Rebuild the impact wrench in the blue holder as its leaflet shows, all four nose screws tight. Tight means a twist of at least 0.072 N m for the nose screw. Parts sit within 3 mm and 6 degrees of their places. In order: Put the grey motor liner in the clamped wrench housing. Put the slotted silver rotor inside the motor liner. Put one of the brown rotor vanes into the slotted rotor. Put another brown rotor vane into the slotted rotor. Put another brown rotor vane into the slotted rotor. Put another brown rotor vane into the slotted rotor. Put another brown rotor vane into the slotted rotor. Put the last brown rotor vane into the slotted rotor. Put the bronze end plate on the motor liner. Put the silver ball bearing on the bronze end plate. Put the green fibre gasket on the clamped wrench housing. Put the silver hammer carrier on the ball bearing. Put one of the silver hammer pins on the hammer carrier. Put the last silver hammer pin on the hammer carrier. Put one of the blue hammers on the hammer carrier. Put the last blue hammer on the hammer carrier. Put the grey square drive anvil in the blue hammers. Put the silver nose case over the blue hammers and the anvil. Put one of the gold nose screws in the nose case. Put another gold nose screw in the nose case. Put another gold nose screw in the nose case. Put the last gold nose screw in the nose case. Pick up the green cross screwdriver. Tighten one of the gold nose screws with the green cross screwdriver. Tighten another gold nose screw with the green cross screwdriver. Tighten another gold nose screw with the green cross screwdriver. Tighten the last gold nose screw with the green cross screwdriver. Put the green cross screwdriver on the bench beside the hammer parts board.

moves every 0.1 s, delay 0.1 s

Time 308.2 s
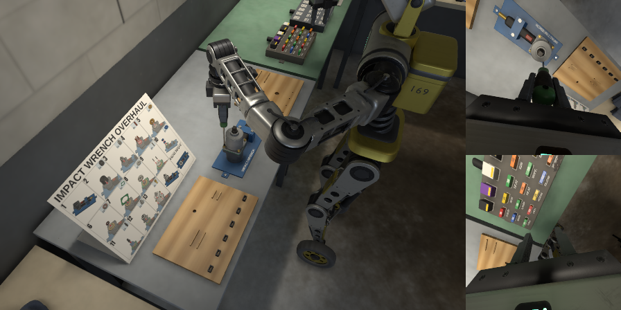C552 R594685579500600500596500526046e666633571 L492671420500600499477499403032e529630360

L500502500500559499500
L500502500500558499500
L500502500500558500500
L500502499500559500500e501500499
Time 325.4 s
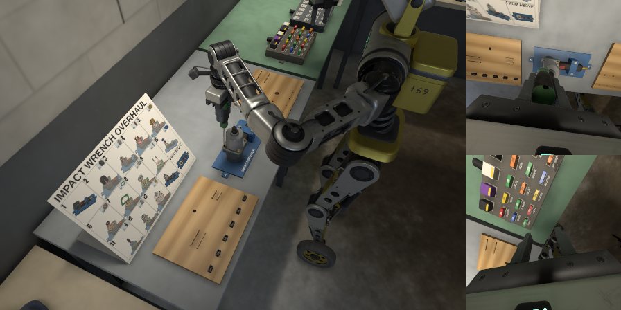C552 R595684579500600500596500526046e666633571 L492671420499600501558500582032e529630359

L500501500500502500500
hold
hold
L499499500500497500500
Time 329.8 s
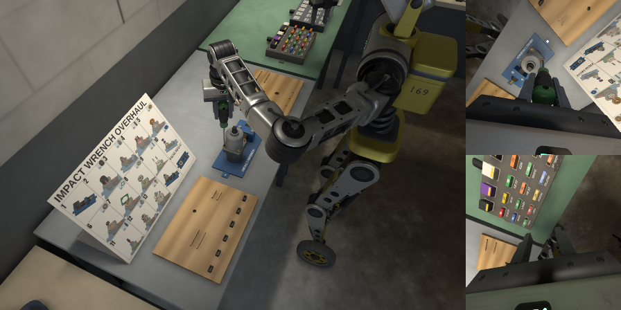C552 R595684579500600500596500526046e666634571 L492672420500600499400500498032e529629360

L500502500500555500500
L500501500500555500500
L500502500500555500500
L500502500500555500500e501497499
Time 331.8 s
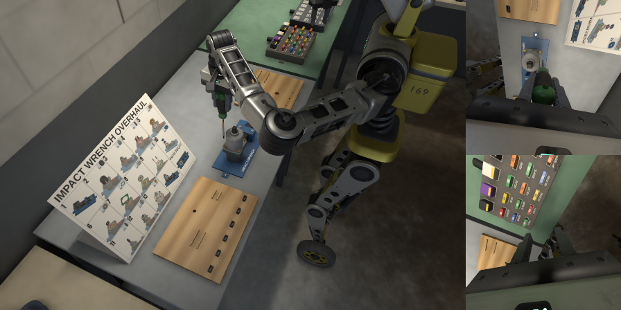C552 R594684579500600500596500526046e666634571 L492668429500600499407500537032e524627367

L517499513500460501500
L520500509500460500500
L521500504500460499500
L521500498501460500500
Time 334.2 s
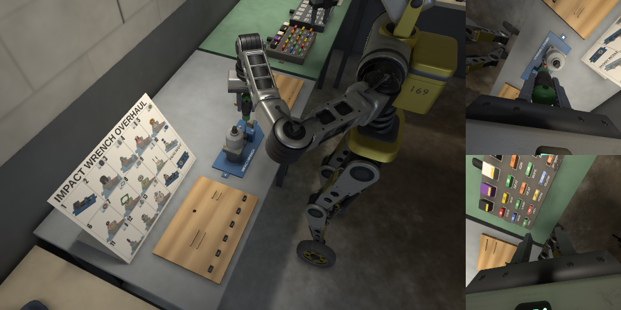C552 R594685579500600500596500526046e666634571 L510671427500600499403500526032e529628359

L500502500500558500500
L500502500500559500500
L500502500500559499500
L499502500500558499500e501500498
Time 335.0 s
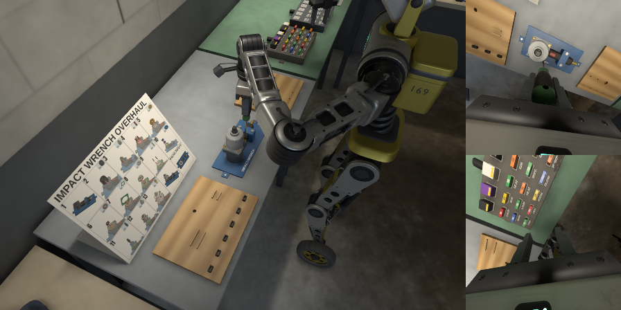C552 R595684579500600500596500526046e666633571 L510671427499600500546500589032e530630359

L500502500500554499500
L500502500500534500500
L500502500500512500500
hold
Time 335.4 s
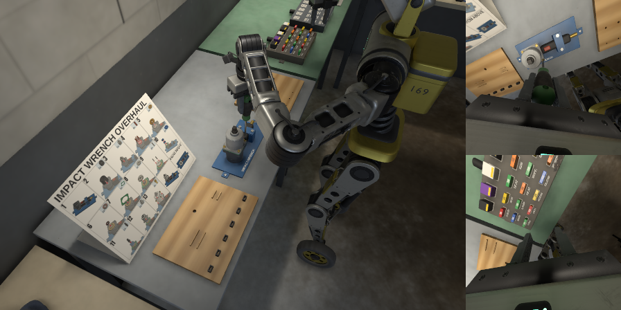C552 R594684579500600500596500526046e666633571 L510671427500600501589500545032e529631359

hold
L500499500500497500500e501495499
L500497500500491500500
L499497500500472500500
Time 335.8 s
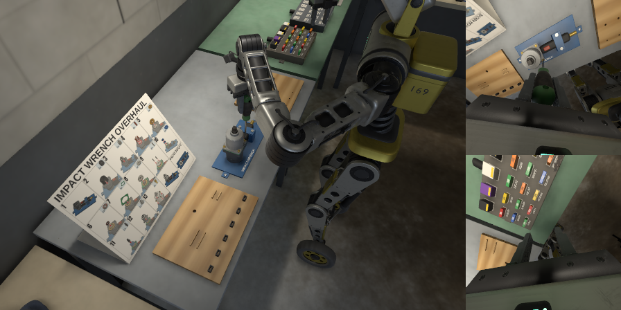C552 R594684579500600500596500526046e666633571 L510670427499600501588500548032e530630359

L499499500500453500500
L500500500500445500500
L500499500500444500500
L500499500500444500500
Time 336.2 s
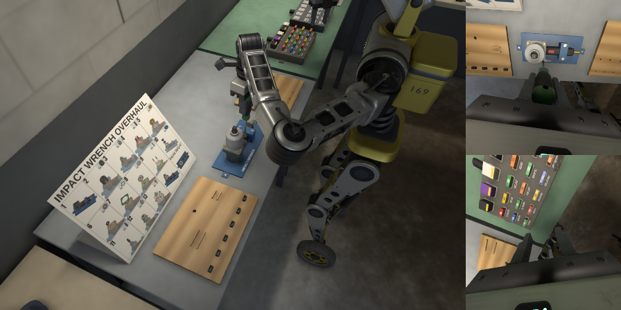C552 R594684579500600500596500526046e666633571 L510670427499600500536500593032e529630359

L500500500500444500500e500496501
L500500500500444500500
L500499500500444501500
L500500500500444501500
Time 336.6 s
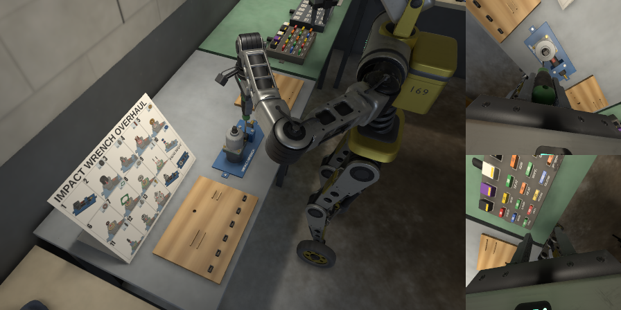C552 R594684579500600500596500526046e666634571 L510670427499600499453500588032e529629359

L500500500500444500500
L500500500501444500500e501496499
L501500500500444500500
L501499500500444500500
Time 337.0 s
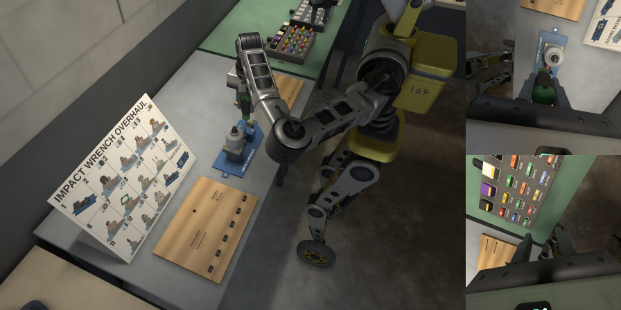C552 R594684579500600500596500526046e666633571 L510670427500600499402500522032e529628359

L500500500500444500500
L500500500500444500500
L500500500500444500500
L500500500500444500500e501495500
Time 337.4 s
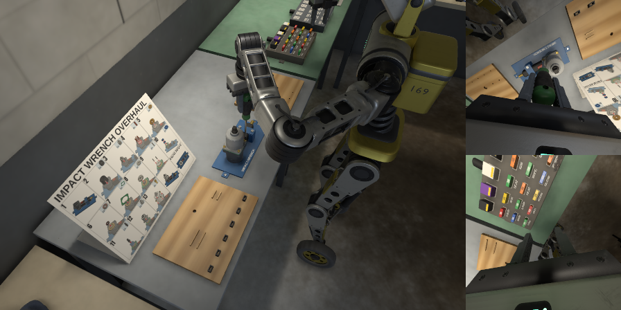C552 R594684579500600500596500526046e666633571 L510670427501600499420500440032e529628359

L500500500500444500500
L500499500500444500500
L500499500500444500500
L500500500500444500500
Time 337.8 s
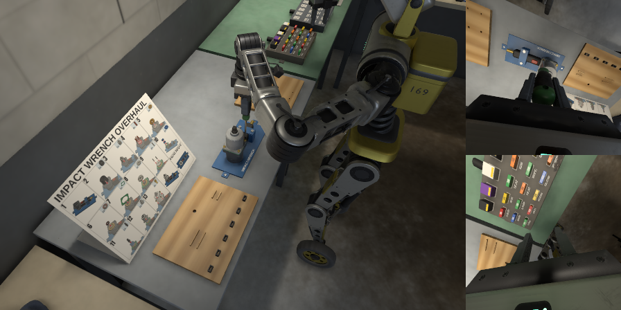C552 R594684579500600500596500526046e666634571 L510670427501600500493500400032e530627359

L500500500500448500500
L500502500499467500500
L500504500499491500500
L500503500500515500500
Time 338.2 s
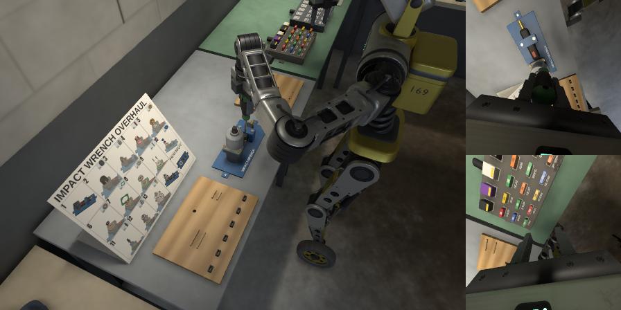C552 R594684579500600500596500526046e666634571 L510670427501600500551500414032e530627359

L500502500500533500500e501498498
L500502500500547500500
L500502500500556500500
L500502500500559500500
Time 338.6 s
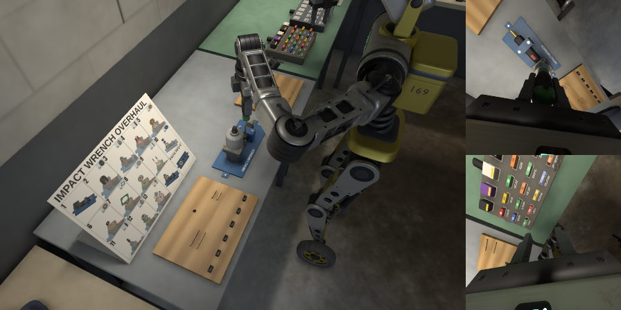C552 R594684579500600500596500526046e666634571 L510671427501600499499499400032e530627359

L500502500500559500500
L500502500500559500500
L500502500500560499500e500499500
L500502500500560499500
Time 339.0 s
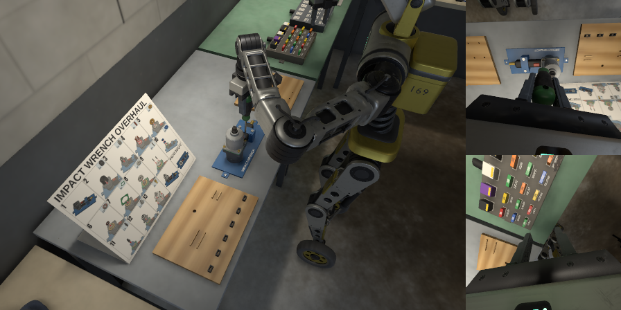C552 R594685579500600500596500526046e666634571 L510671427500600499429499429032e529628359

L500502500500560500500
L500502500500560500500
L500502500500559499500
L500502500500559499500
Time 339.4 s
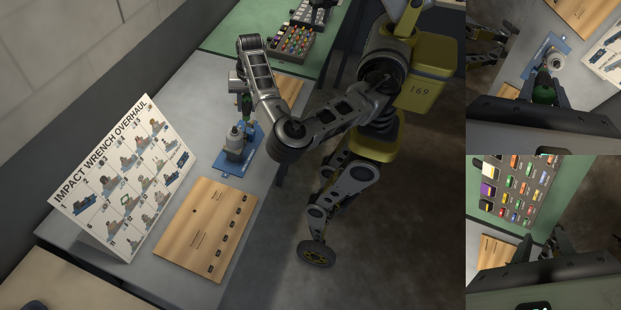C552 R595684579500600500596500526046e666633571 L510671427499600499401500512032e529629359

L500502500500560500500e501499499
L500502500500560500500
L500502500500559500500
L499502500500559499500
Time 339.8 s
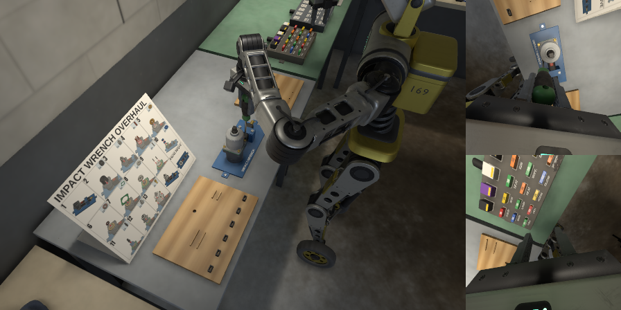C552 R595684579500600500596500526046e666633571 L510671427499600500458500591032e529629359

L499502500500559499500
L500502500500559500500e501499499
L500502500500560500500
L500502500500560500500
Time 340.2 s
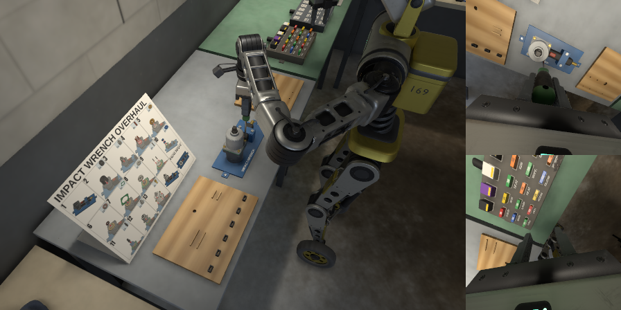C552 R595685579500600500596500526046e666634571 L510671427499600500544500590032e530630359

L500502500500555500500
L500502500500534500500
L500502500500512500500
hold
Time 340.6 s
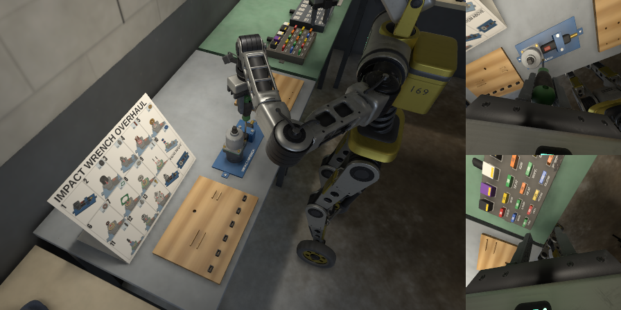C552 R594684579500600500596500526046e666634571 L510671427500600501589500546032e529630359

hold
L500499500500497500500
L499497500500491500500
L499497500500473500500
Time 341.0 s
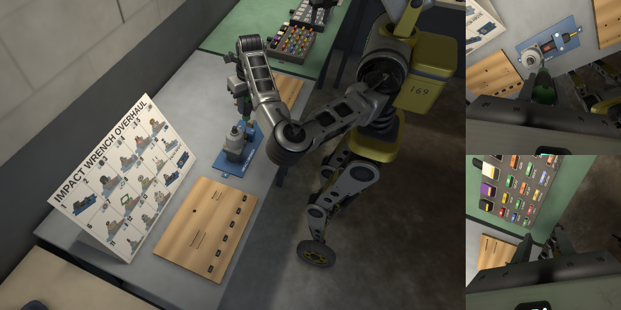C552 R594684579500600500596500526046e666634571 L510671427500600500587500549032e529630359

L500499500500454500500
L500500500500445500500e501497498
L500500500500444500500
L500499500500444500500
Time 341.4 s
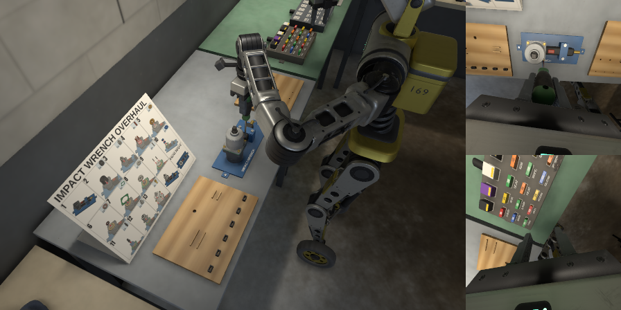C552 R594684579500600500596500526046e666633571 L510670427499600500536500593032e529629359

L500500500500444500500
L500500500500444500500e500498500
L500500500500444501500
L500499500500444501500
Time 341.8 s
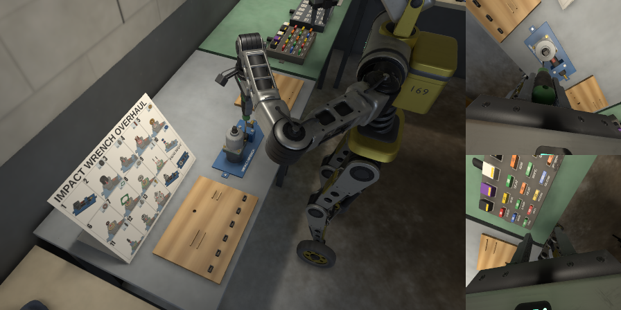C552 R594684579500600500596500526046e666633571 L510670427499600499453500588032e529629359

L501500500500444500500e500496501
L500500500500444500500
L500499500500444500500
L500499500500443500500
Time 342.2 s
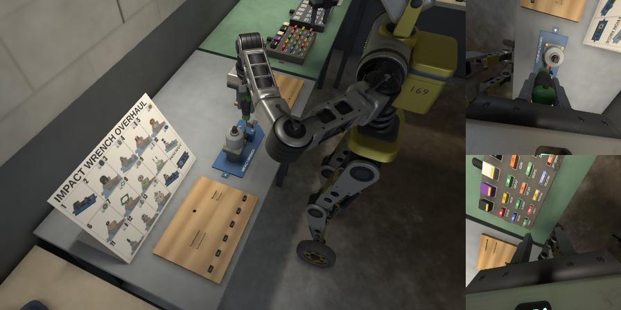C552 R594685579500600500596500526046e666634571 L510670427500600498402500522032e529628359

L500500500500443500500
L500500500500444500500
L500500500500444501500e501497499
L501500500500444501500
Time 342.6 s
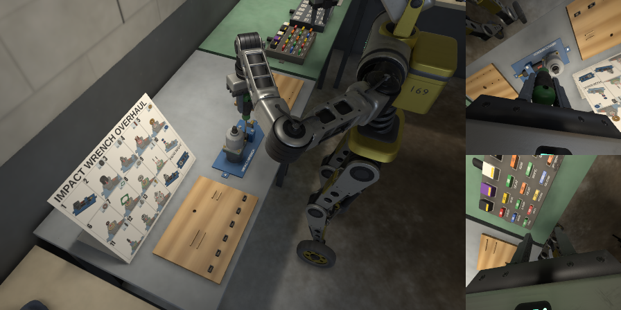C552 R594684579500600500596500526046e666633571 L510670427501600499420500439032e529628359

L501499500500444500500
L500500500500444500500
L500500500500444500500e501495500
L500500500500444500500
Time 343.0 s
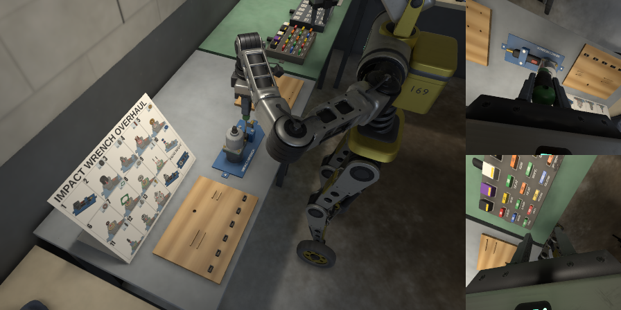C552 R594684579500600500596500526046e666633571 L510670427501600500494500400032e530627359

L500500500500448500500
L500502500500468500500
L500503500500492500500
L500503500500515500500
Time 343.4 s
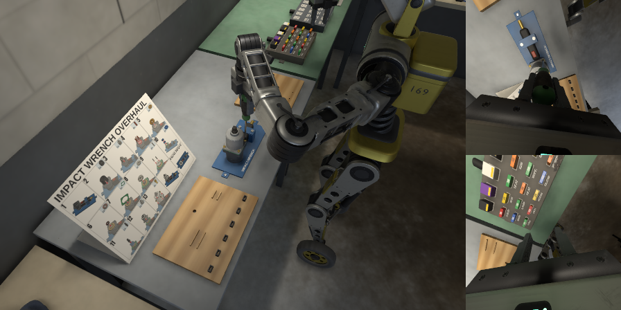C552 R594684579500600500596500526046e666633571 L510671427501600500552500414032e530627358

L500502500500534500500
L500502500500548500500
L500502500500555500500
L500502500500558500500e500500500
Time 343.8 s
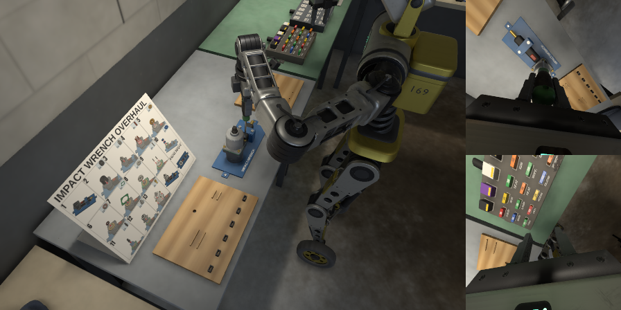C552 R594684579500600500596500526046e666633571 L510671427501600500509500400032e530627359

L500502500500560499500
L500502500500560499500
L500502500500560500500
L500502500500560500500e500500500
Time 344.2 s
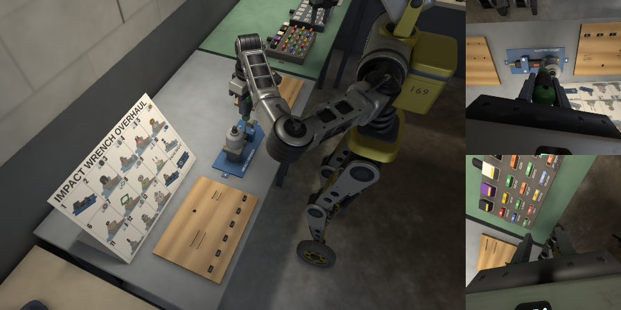C552 R594685579500600500596500526046e666634571 L510671427500600499421500438032e529628359

L500502500500559499500
L500502500500559499500
L500502500500560499500
L500502500500560500500
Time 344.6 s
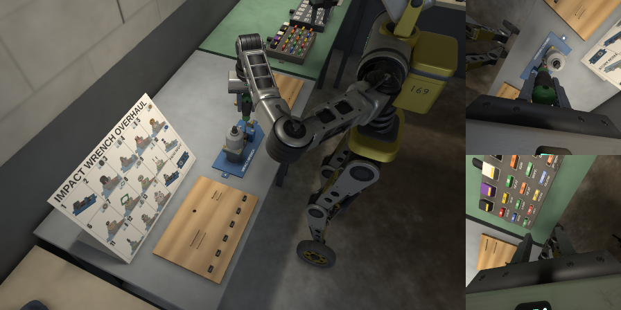C552 R594685579500600500596500526046e666633571 L510671427500600499403500523032e529629359

L500502500500559500500e501499499
L500502500500559499500
L500502500500560499500
L500502500500560500500
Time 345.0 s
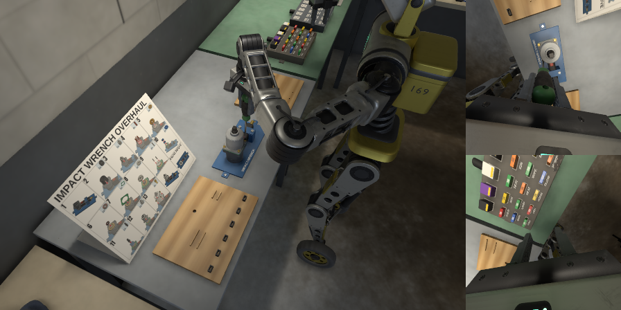C552 R594685579500600500596500526046e666633571 L510671427499600499458500591032e529629359

L500502500500559500500
L500502500500559500500
L499502500500559500500e501500499
L499502500500560500500
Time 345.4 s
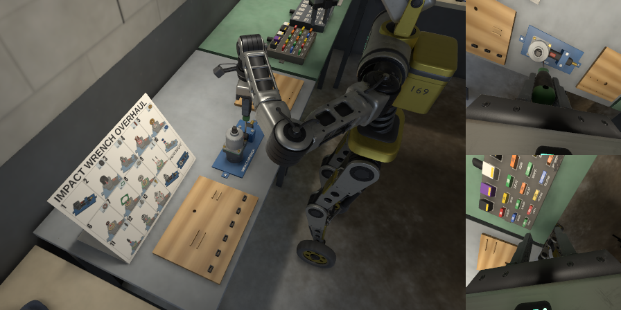C552 R594684579500600500596500526046e666633571 L510671427499600500534500594032e530630359

L500502500500556500500
L500502500500534500500
L500502500500512500500
hold
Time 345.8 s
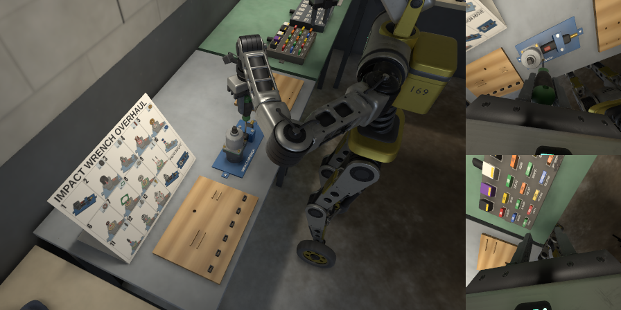C552 R594684579500600500596500526046e666634571 L510671427499600501589500546032e530630359

hold
L499499500500498500500
L499497500500491500500
L500497500500472500500
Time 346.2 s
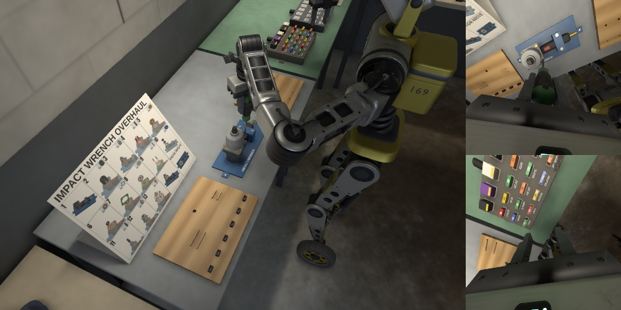C552 R594684579500600500596500526046e666634571 L510671427500600501588500548032e529630359

L500499500500454500500e501497498
L500500500500446500500
L500499500500444500500
L500500500500444500500
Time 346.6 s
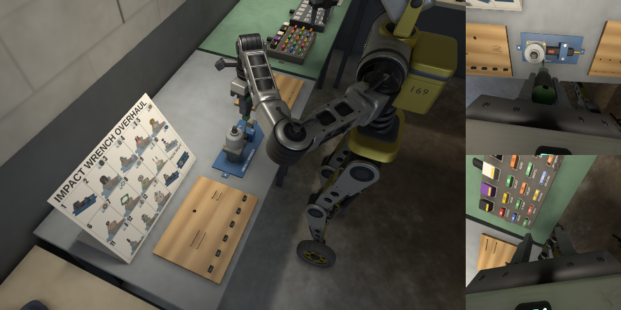C552 R594684579500600500596500526046e666633571 L510670427499600500536500593032e529629359

L500500500500444500500e500498500
L500500500500444500500
L500499500500444500500
L500500500500444501500e500498500
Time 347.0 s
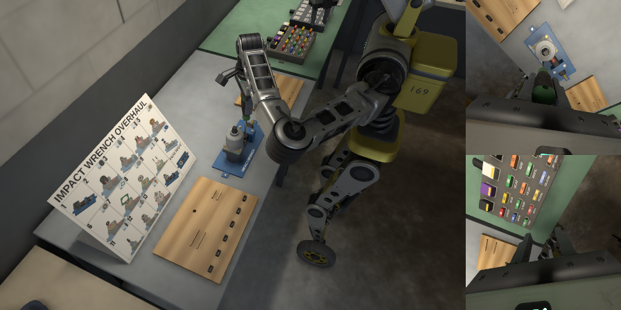C552 R594684579500600500596500526046e666633571 L510670427499600499453500588032e529629359

L500500500500444501500
L500499500500444500500
L500500500500443500500e500497500
L501500500500443500500
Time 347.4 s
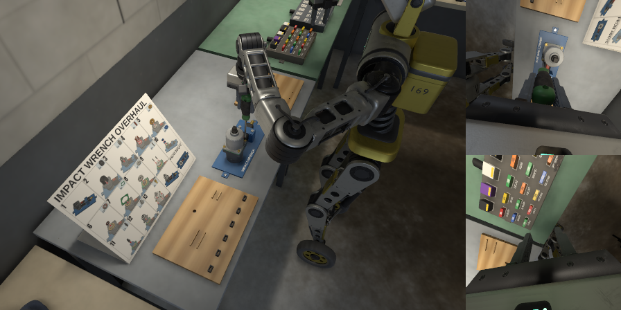C552 R594684579500600500596500526046e666633571 L510670427500600499402500522032e529628359

L501500500500444500500
L500500500500444500500
L500500500500444500500
L500499500500444501500e501497499
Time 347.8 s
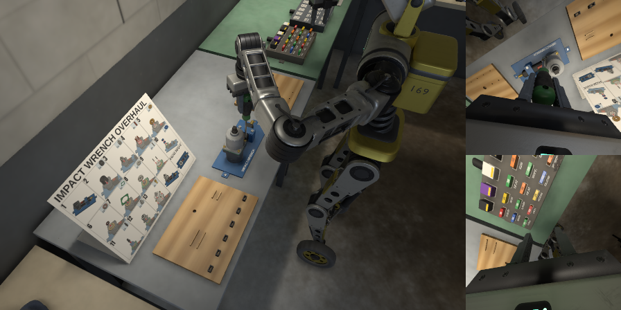C552 R594685579500600500596500526046e666633571 L510670427501600499420500440032e529628359

L500499500500444501500
L500500500500444500500
L500501500500444500500e501498499
L500500500500444500500
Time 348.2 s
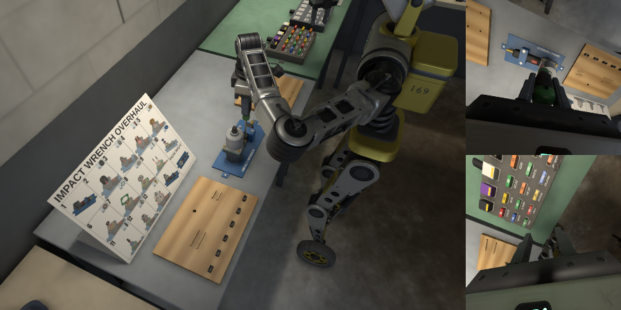C552 R594685579500600500596500526046e666633571 L510670427501600500494500400032e530627359

L500499500500448500500
L500501500500467500500
L500504500500491500500
L500503500500516500500
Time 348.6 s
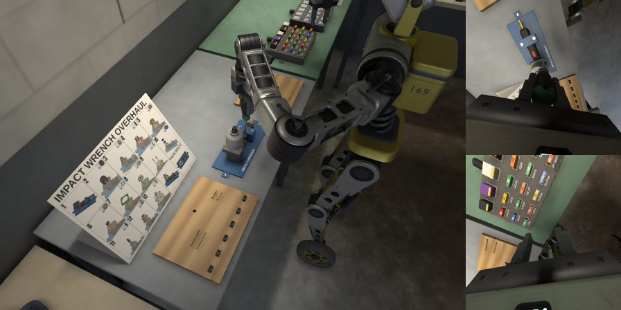C552 R594684579500600500596500526046e666633571 L510671427501600500552500415032e530627358

L500502500500535500500e500497501
L500502500500547500500
L500502500500555500500
L500502500500559500500
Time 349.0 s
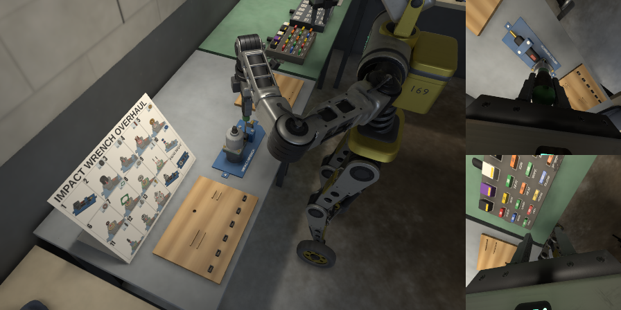C552 R595685579500600500596500526046e666633571 L510671427501600500509500400032e530626359

L500502500500559500500
L500502500500559500500
L500502500500559500500
L500502500500559500500e500499501
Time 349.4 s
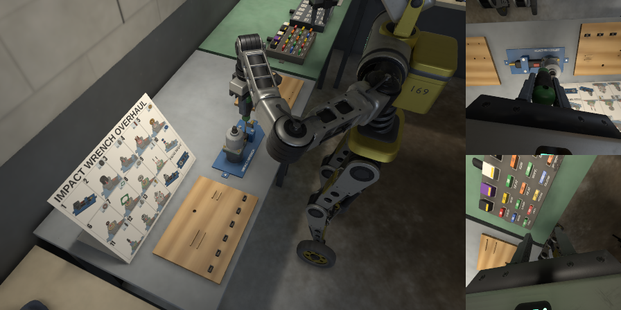C552 R594684579500600500596500526046e666633571 L510671427500600499421499439032e529628359

L500502500500560499500
L499502500500560499500
L500502500500559500500
L500502500500559500500
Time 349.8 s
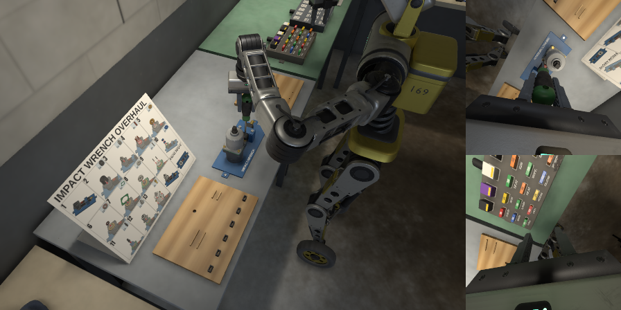C552 R594684579500600500596500526046e666633571 L510671427500600499403500524032e529628359

L500502500500559500500e501499499
L499502500500559499500
L500502500500559500500
L500502500500559500500
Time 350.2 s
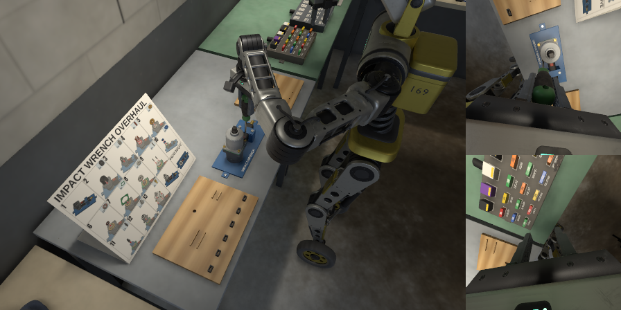C552 R594684579500600500596500526046e666633571 L510671427499600500458500591032e530629359

L500502500500559500500
L500502500500559500500
L500502500500559500500e501499499
L500502500500560500500
